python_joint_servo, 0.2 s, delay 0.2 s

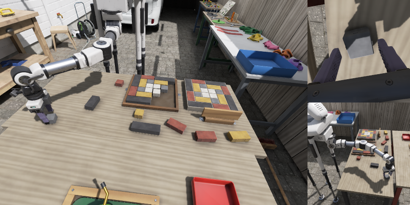R joints -13 86 87 54 94 90 29, 890 -172 848, 0 -1 -100, -95 -32 0, 64. Torso joints 615. Base. Camera 1328 365 1405, -74 -2 -68, -9 99 6
arm.servo_j([-0.219, 1.506, 1.523, 0.950, 1.648, 1.568, 0.514])
arm.gripper.move(0.064)
torso.move(0.615)
base.move(0.000, 0.000, 0.000)

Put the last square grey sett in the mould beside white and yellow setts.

arm.servo_j([-0.217, 1.488, 1.533, 0.945, 1.655, 1.550, 0.509])
arm.gripper.move(0.024)
